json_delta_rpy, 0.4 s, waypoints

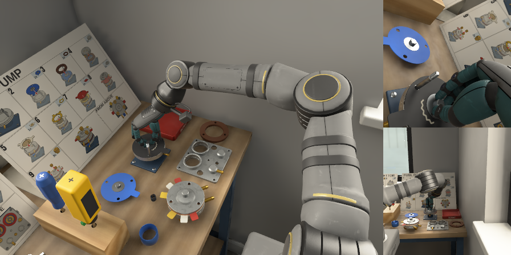R 498 -234 65, 0 1 -100, 81 58 1, 6, tips 13 30 104, 20 49 105, 5 48 105. Base. Camera 143 204 638, 33 -64 -69, -90 -43 -3

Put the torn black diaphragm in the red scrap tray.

{"arm": {"position": {"x": -0.4, "y": -0.2, "z": 20.6}, "grip": 0.00, "thumb": {"thumb_x": 1.0, "thumb_y": 7.7, "thumb_z": -2.1}, "index": {"index_x": -0.6, "index_y": -3.0, "index_z": -0.9}, "middle": {"middle_x": -0.2, "middle_y": -4.2, "middle_z": -1.7}}}
